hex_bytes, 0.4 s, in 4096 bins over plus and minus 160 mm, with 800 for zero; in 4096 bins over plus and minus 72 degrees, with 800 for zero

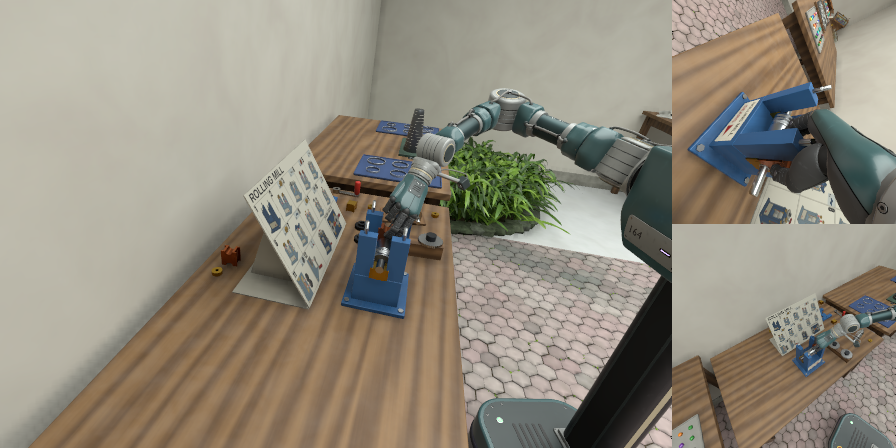R 173 453 790, -41 91 10, -22 0 -98, 26, tips 15 28 124, 24 68 126, 7 69 126, -10 43 56, -22 42 51. Base. Camera 1362, 4 49 87, 100 -8 0

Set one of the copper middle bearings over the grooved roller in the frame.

7E17FF7B5800800800A218017AE8027F984F80480184F7FC8027F680E7FC7F380E800800800
